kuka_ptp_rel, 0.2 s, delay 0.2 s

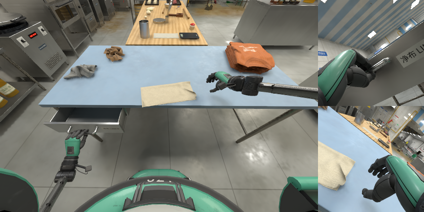R joints 107 69 -130 104 16 -19 88, 577 -296 903, 33 13 -94, 93 13 34, 45, tips 15 17 124, 21 77 125, 4 77 126, -13 77 122, -28 79 109. L joints -19 21 13 66 1 58 24, 373 433 721, 91 -1 -42, -42 1 -91, 0, tips 15 -46 122, 20 -54 126, 5 -48 123, -13 -49 122, -29 -61 109. Torso joints 277. Base. Head 0 48. Camera 119 0 1323, 60 0 -80, 0 -100 0

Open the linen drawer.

R: GRIP(45.7)
L: PTP_REL {A1 -2.64, A2 -0.39, A3 0.73, A4 1.03, A5 0.31, A6 1.47, A7 -0.03}
